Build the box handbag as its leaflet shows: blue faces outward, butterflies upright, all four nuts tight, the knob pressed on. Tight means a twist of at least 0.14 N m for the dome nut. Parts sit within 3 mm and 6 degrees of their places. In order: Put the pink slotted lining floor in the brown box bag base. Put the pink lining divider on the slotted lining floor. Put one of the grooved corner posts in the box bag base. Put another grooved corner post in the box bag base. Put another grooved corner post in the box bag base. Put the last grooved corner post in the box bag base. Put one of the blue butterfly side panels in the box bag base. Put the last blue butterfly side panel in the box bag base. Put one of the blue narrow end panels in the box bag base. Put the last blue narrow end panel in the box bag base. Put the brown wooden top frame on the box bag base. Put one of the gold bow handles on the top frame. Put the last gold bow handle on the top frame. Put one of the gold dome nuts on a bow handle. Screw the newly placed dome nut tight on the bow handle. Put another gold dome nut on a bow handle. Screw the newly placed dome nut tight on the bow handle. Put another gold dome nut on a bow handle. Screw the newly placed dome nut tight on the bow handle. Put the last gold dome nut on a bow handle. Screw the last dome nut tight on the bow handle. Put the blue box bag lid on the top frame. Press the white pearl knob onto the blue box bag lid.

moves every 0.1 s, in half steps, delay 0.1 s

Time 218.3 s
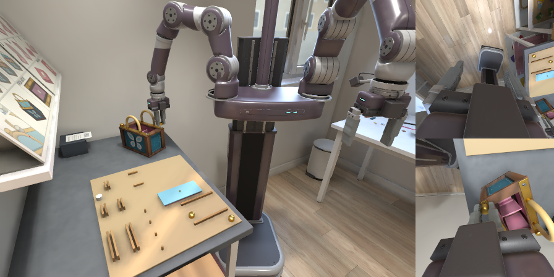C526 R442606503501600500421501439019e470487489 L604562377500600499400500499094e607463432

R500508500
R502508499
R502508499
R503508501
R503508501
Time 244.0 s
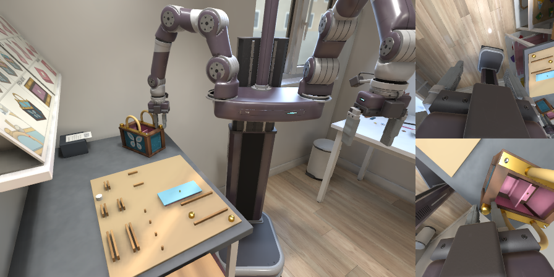C526 R442610503500600499402500481029e468489491 L604562377500600499400500499094e607462431

R503498501500434500500
R500498500
hold
hold
R503498501501546502488
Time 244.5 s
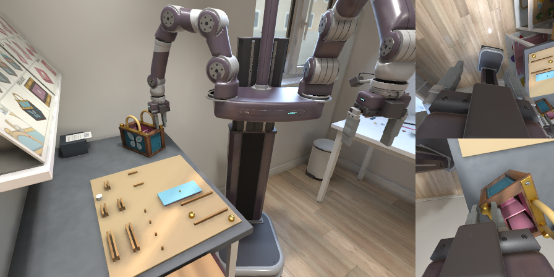C526 R442610503501600499416500445029e468489491 L604562377500600499400500499094e607462431

R503498501501592502500
R503498501500610500500
R503498501500612500500
R503498501500612500496
R503498501500612500500
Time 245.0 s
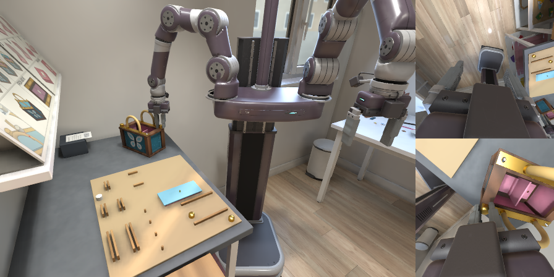C526 R442610503500600500403500526020e468489490 L604562377500600499400500499094e607462431

R503498501500610500500
R503498501500610500500
R503498501500612500500
R502498499500612500500
R502498499500612500500
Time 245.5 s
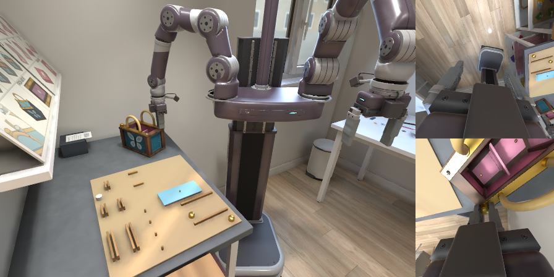C526 R442610503500600500473500596020e468489490 L604562377500600499400500499094e607462431

R503498501500610500500
R503498501500610500500e506504498 Le499500498
R503498501500606500500
R503498501500582500500
R503498501500554500500
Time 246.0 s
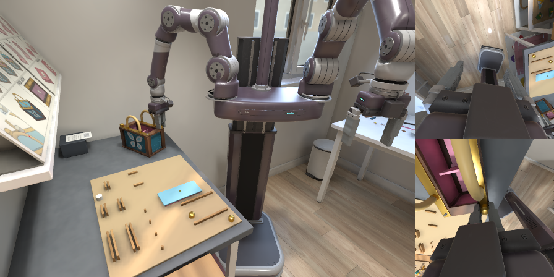C526 R442610503501600500566500575020e468489490 L604562377500600499400500499094e607462431

R503498501500540500500
R503498501500536500500
R503498501500536500500
R503498501500542500500
R503498501500568500500
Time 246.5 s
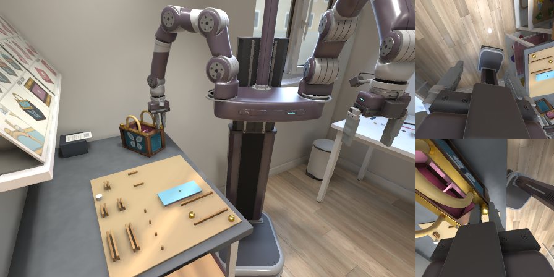C526 R442610503501600499589499545020e468489490 L604562377500600499400500499094e607462431

R503498501500594500500
R503498501500608500500
R502498499500610500500
R502498499500612500500
R503498501500606500500
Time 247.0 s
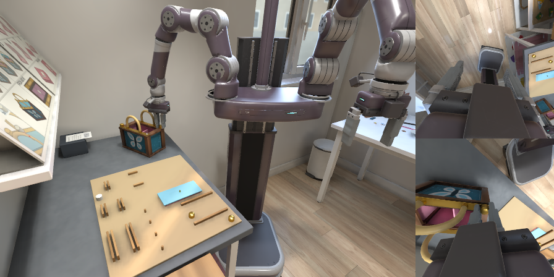C526 R442610503501600499591499459020e468489491 L604562377500600499400500499094e607462431

R503498501500582500500
R502498499500484500500
hold
hold
hold
